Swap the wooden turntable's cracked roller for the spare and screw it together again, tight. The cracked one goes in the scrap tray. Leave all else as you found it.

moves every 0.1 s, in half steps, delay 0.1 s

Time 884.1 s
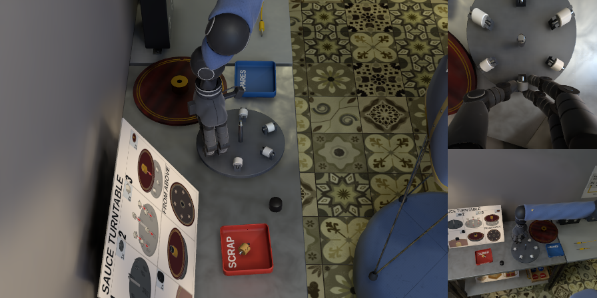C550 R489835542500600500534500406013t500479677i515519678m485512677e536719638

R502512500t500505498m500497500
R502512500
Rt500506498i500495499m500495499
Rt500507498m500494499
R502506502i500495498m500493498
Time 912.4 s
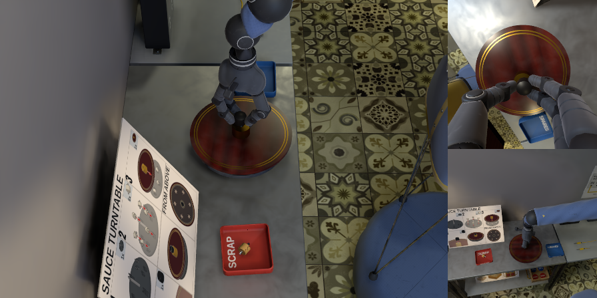C550 R507820550500600500413500549018t500479676i515521677m485520677e560686638

R502488498
hold
hold
hold
R501498494
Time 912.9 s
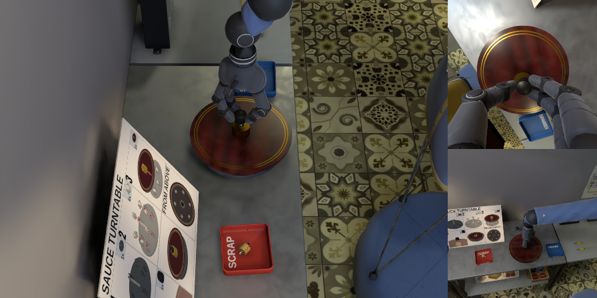C550 R507819550500600500413500549018t500479676i515521677m485520677e561685639

R499500490
R501502492
R501506496
R502508498
R502510498
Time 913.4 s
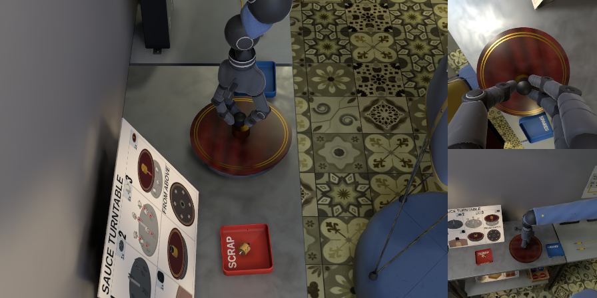C550 R507820549500600500413500549018t500479676i515521677m485520677e560686638

hold
hold
R502500498
R502494498
R504492501
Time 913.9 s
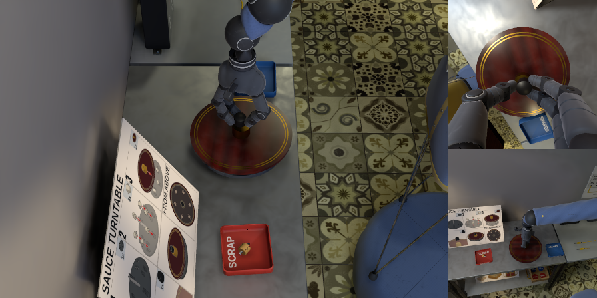C550 R507820549500600500413500549018t500479676i515521677m485520677e560686638

R505492505
hold
hold
hold
R502500498
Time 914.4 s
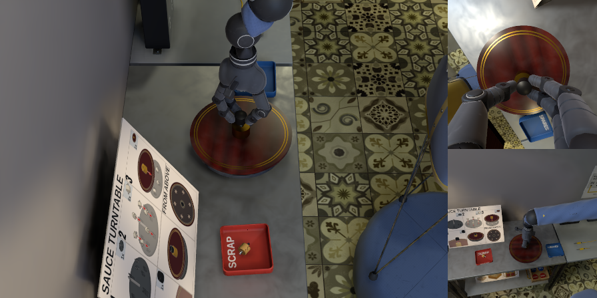C550 R508819550500600500413500549018t500479676i515521677m485520677e561686639

R502502498
R502504498
R502504498
R502506498
R502508498
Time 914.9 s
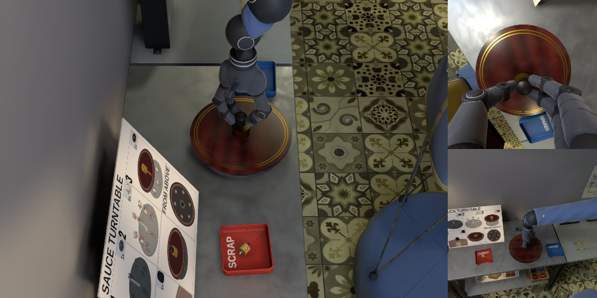C550 R508821550500600500413500549018t500479676i515521677m485520677e560687639

hold
hold
hold
R502500498
R500502498
R500502498502500502500
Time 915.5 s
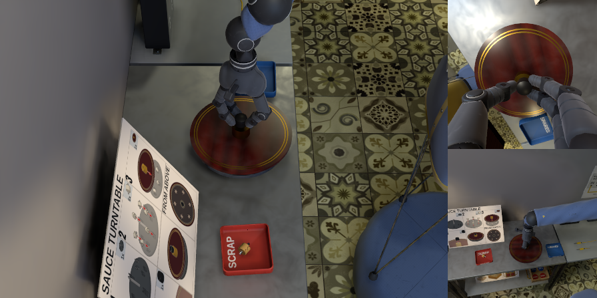C550 R508822550500600500413500549018t500479676i515521677m485520678e559687639

hold
hold
R501504496500518500500
R501506496500538500500
R501506496500560500500
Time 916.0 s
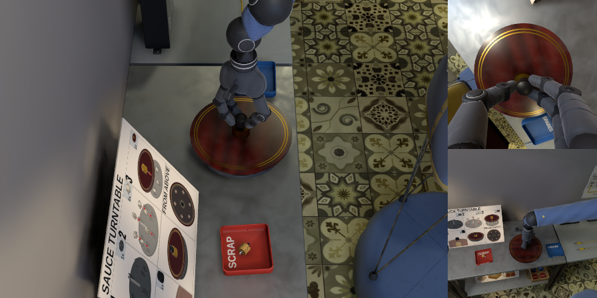C550 R508822550500600500420500560018t500480676i515521677m485520678e558689640

R499506496502578500500
R499506496502592500500e476530511
R499506496500600500500
R498504498500602500500
R498504498500602500500e474536517
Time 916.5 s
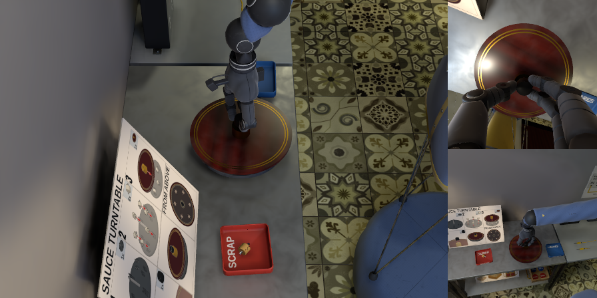C550 R507822550500600500492500600018t500480676i515520677m485520677e552696644

R498506498500602500500
R498504500500602500500
R498504500500602500500e478536513
R500504500500600500500
R500504500500598500500
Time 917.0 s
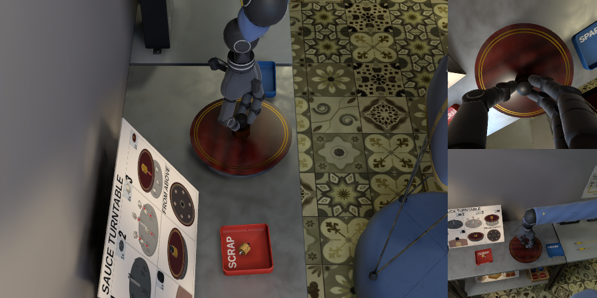C550 R506822550500600500576500565018t500480676i515520677m485520677e547704648

R500504502500598500500e478534511
R500504502502598500500
R502504500502598500500i500479492m500477489
R502504500500598500500e484532512
R502504502500598500500
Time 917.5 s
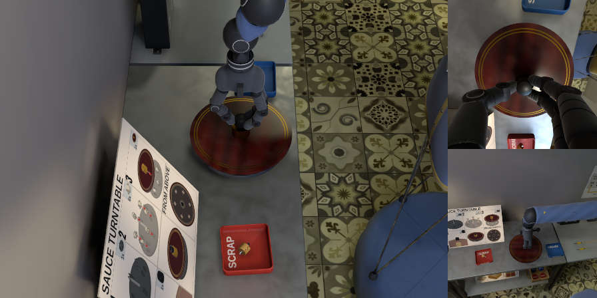C550 R506822551500600500598500479018t500480676i515520677m485519677e543712651

R502504502500598500500
R504504501500598500500e485528510
R504504501500598500500
R504504501502594500500
R504504501502592500500e494516503
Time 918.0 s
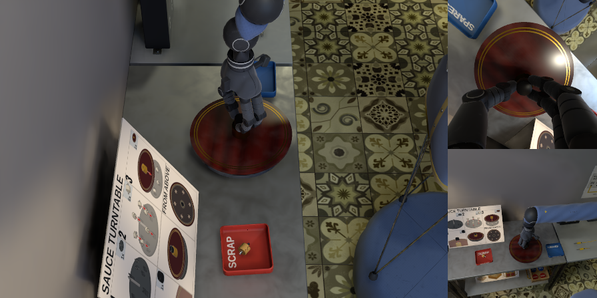C550 R506822551500600500544500410017t500480676i515520677m485519677e539719654

R504502499500592500500e506490499
R504502499500594502500
R504504499500596502500e491516505
R504502499500594500500e492516503
R504502499500592500500e504490497
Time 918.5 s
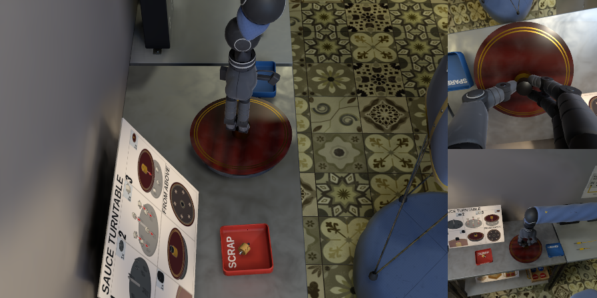C550 R507822552500600500460500408017t500480676i515520677m485519677e539719654

R502502496500586500500e522458487
R502502496500578500500t500524489i500482494m500480492e531442480
R502500498500554500500t500512496i500492498m500491497e520462486
Rt500499500i500501500m500501500
Rt500498500i500502500m500501500
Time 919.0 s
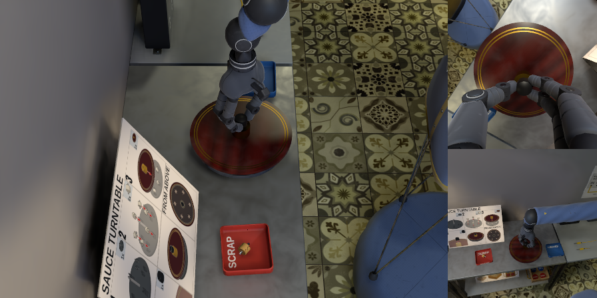C550 R508822551500600500417500444020t500478676i515521677m485520677e545709651

R502500498t500498500i500503500m500502500
Rt500497500i500503500m500504500
R502498498t500495500i500505500m500506500
Rt500495501i500506501m500507501
R502498498500494500500i500503501m500504501
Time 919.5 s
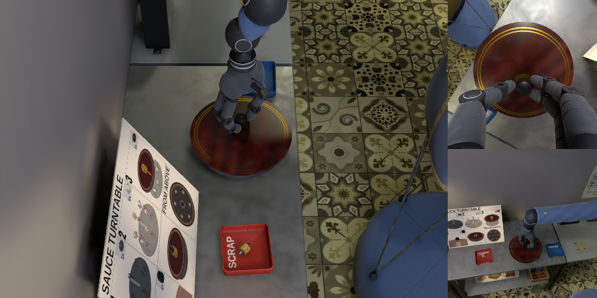C550 R508823551500600500417500444031t500473676i515527677m485526677e545709651

R500498498500470500500
R500498498500444500500t500499500
R500496498502422500500e513476490
R500496500502408500500
R500496498500404500500e516474488
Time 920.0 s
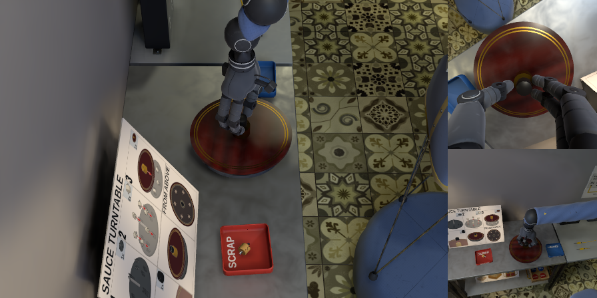C550 R507823552500600501460501409035t500471677i515528678m485528678e547704649

R498498498500402500500
R498498498500402500500e516474486
R498498498500402500500
R501496496500404500500e516474484
R501498496500404500500
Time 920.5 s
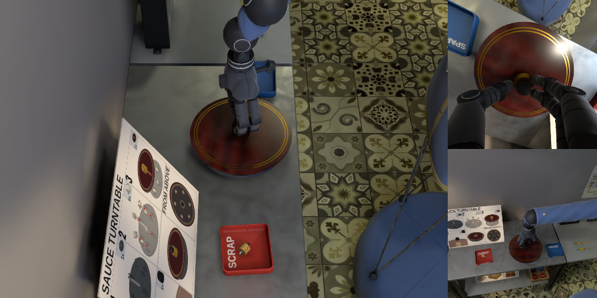C550 R506823551500600501549500413035t500471677i515528678m485528678e552697645

R501498496500402500500e519472480
R500498498500400500500
R501496496500400500500e521470478
R503496494500398500500
R503496494500398502500e523472475
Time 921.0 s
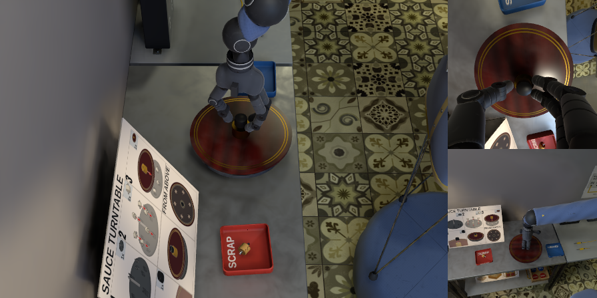C550 R506822551500600501599500488035t500471677i515528678m485528678e558688638

R501496496500400502500
R502496496500398500500e524474473
R502498496500398500500
R502498496500398500500e524474471
R502496496500400500500
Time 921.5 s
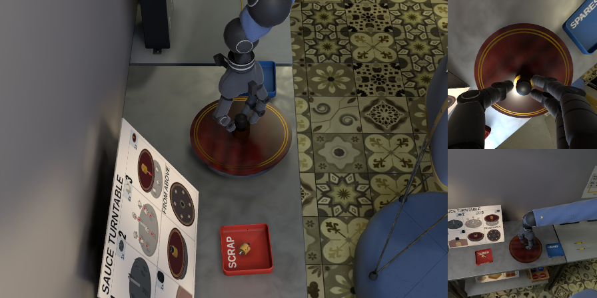C550 R506822550500600501567500575035t500471677i515528678m485528678e566680630

R504496497500398500500e524476467
R504498499500398500500
R504496499500398500500e527478465
R504496499500398500500
R504496499500398500500e527480463
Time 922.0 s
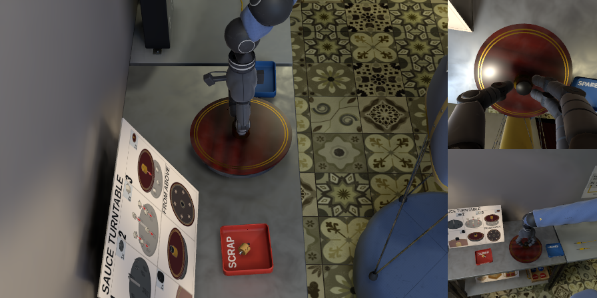C550 R507822550500600501477499597035t500471677i515528678m485528678e574673621

R504498499500400500500t500501500m500499500
R502498498500406500500t500505500i500495500m500495500e505496489
R502498500500414500500e476516529
R502498502500440500500t500505500i500495500m500495500e469522540
R502498500500474500500t500505500i500495500m500495500
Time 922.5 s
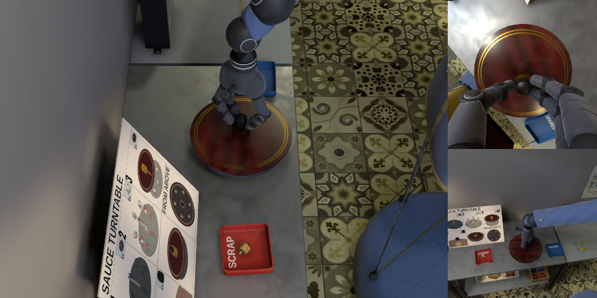C550 R507822551500600500414500551026t500475677i515523678m485524678e574673621

Rt500501500i500495500m500495500
Ri500501500m500495500
Rt500508497i500494498m500495498
Rt500519493i500485495m500486495
Rt500528487i500478491m500480491
R502498496500516500500t500522491i500483494m500483494e475520525
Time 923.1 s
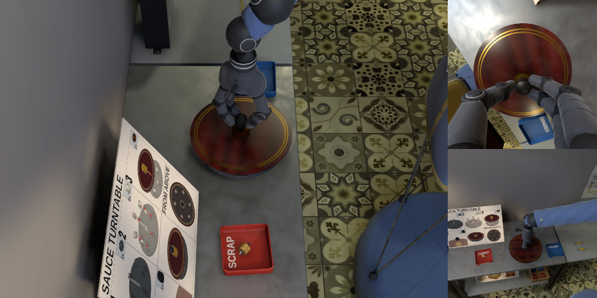C550 R508822551500600501413499549020t500478676i515521678m485520678e574673622

R501498496498542498500t500522491i500482494m500483494e460534547
R500498498498570498500t500523490i500481493m500481493
R501498496500590500500t500526488i500479491m500479491
R501498496500600500500t500530485i500476490m500477490
R502498496500602498500
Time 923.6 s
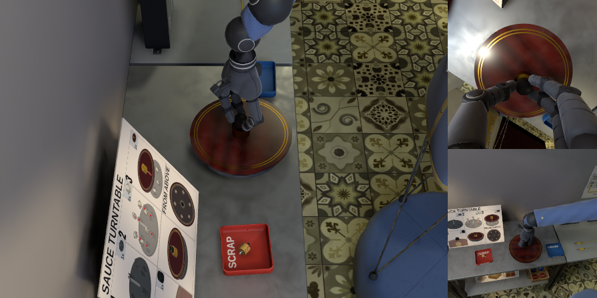C550 R507822550500600500462500592019t500479676i515521678m485520678e565681633

R502498496500602498500
R501498496500602498500t500529486e471532525
R502498496500602500500
R502498496500602500500
R502498496500602498500
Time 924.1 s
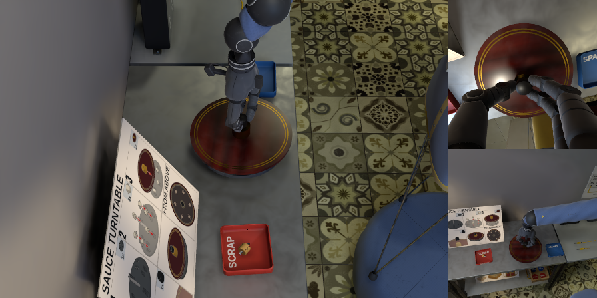C550 R507822550500600500554500584019t500479676i515521678m485520678e557689640

R502498496500602498500e473534519
R502498496500602500500
R502498496500602500500
R502498496500602500500e475536519
R502498496500598500500
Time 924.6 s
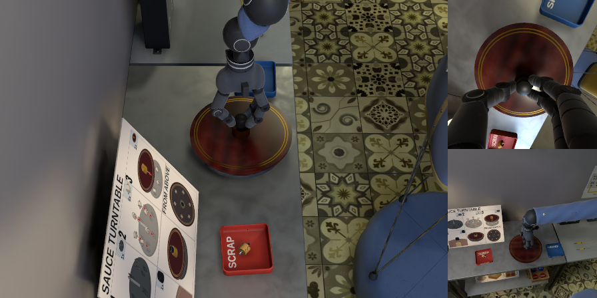C550 R506822551500600500600500504019t500479676i515521678m485520678e551698645

R502498496500592500500e480530514
R502498496500588500500e487520508
R502498496500590500500e491516507
R501498496500594500500
R501498496500598500500e482528514
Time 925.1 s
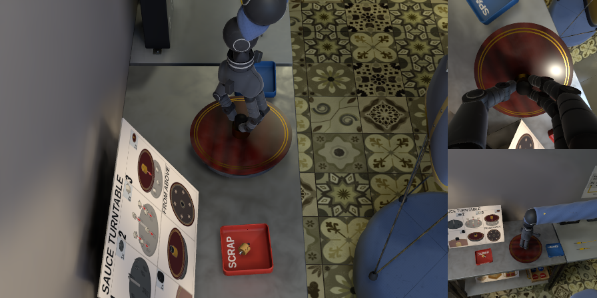C550 R506822551500600500568500426019t500479676i515521678m485520677e548704648

R501498496500598500500
R502498496500598500500e482530512
R501498496500598500500
R501498496500598500500e485530510
R501498496500596500500
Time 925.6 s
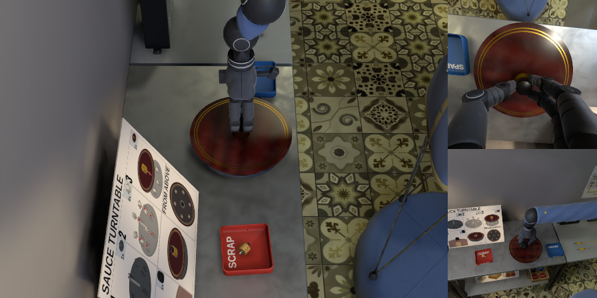C550 R507822551501600500482500402019t500479676i515521678m485519677e544711652

R501498496500596500500e485528508
R500498498500594500500e502496498
R500498498500586500500t500528487i500478491m500479491e515472490
R500498498502560500500t500514495i500489497m500490497
R500496498500526500500t500499500i500500501m500500501
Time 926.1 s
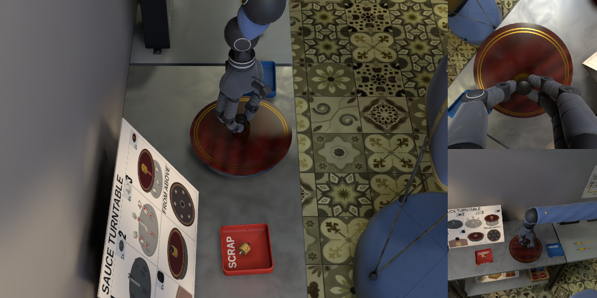C550 R507822551501600500418500443019t500478676i515521678m485520677e544710652

R500496498500506500500t500498500i500502500m500501500
Rt500498500i500503500m500503500
Rt500498499i500504499m500504499
Rt500496500i500505500m500506500
Rt500495500
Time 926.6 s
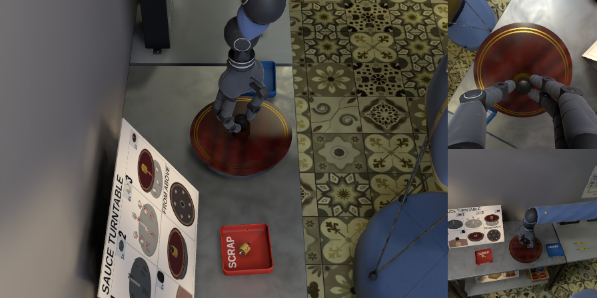C550 R507822551501600500417500445028t500474676i515525678m485524678e544710652

R500498498500496500500t500497500m500504500
R500498498500474500500m500502500e504490497
R500498498500448500500
R502496498500426502500
R500498498500410502500e513478492
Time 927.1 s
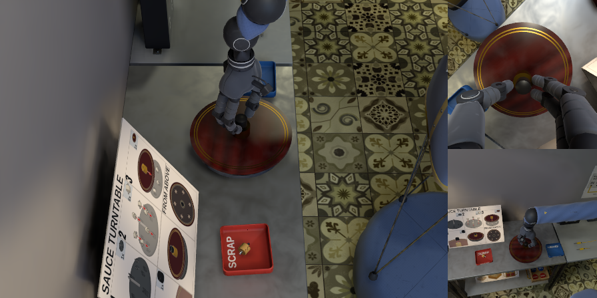C550 R507822551501600500441500419034t500471676i515527678m485528678e546707651

R500498498500404500500
R500498498500402500500e516474486
R500496498500402500500
R500496498500404502500e516472486
R500498498500404502500
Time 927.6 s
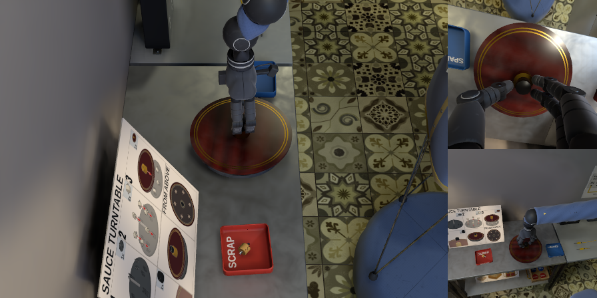C550 R507822551500600500528500404034t500471676i515528678m485528678e551699647

R501498496500402500500e516474482
R501498496500402500500
R501496496500402500500e519472480
R501496496500400502500
R502498496500398502500e521472478
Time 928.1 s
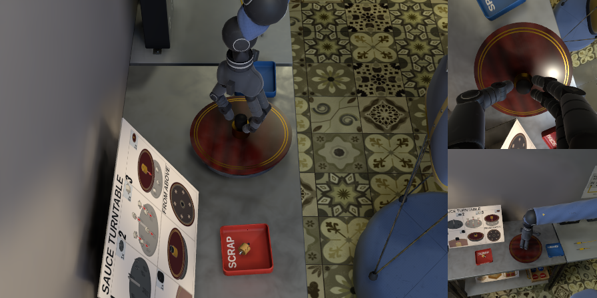C550 R506822551500600500594500465034t500471676i515528678m485528678e556691641

R502498496500398500500
R501496496500398500500e524472473
R501496496498398500500
R503496494498398502500e524472473
R502498496500400502500
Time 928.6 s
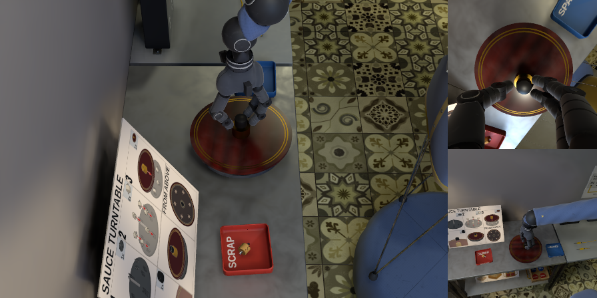C550 R506822550501600500582500557034t500471676i515528678m485528678e563683634

R504498497500400502500
R504498497500398500500e524478469
R504496497500398500500
R504496497498400500500e527476465
R502496498498400500500
